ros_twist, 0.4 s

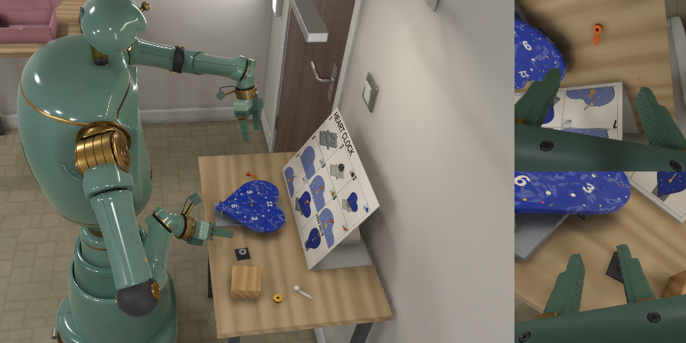R 349 -186 57, 84 16 -51, 47 -69 55, 34. L 479 146 153, 15 -32 -94, 56 81 -19, 76. Base. Camera 185 -1157 1252, 17 70 -69, 98 -17 7

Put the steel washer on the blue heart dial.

right_twist: {linear: {x: 0.050, y: -0.064, z: 0.016}, angular: {x: 0.63, y: 0.69, z: -0.67}}
right_gripper: {position: 0.040}
left_twist: {linear: {x: -0.003, y: 0.013, z: -0.039}, angular: {x: 0.53, y: -0.52, z: -1.17}}
left_gripper: {position: 0.069}
cmd_vel: {linear: {x: 0.000, y: 0.000}, angular: {z: 0.000}}
